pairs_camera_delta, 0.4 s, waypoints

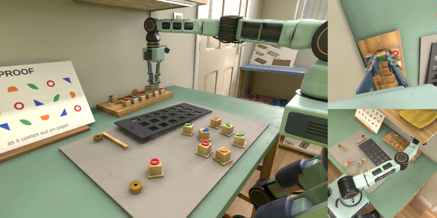R -51 -128 984, 0 93 36, 78 22 -59, 25. Base. Camera 301, 0 -93 -36

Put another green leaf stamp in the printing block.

position x=+0 y=+1 z=+1 rotation rx=-0.2 ry=+0.0 rz=+0.0 grip=-11 | base forward=+0 left=+0 turn_left=+0.0
